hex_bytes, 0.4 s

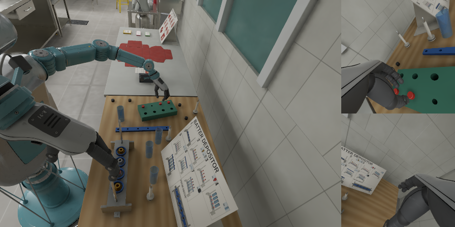R -127 314 179, 0 100 0, 99 0 -16, 96, tips 15 -12 123, 21 106 124, 4 106 125. L 18 758 941, 0 100 -1, -92 0 40, 29, tips 15 -25 125, 24 -69 126, 7 -69 126. Base. Camera 856, 8 69 72, 99 -11 0

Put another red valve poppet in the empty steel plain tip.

8008008008008008000008008008008008008008008008007EE7F99807FD7EB803B25800800800800800800800800800800800800
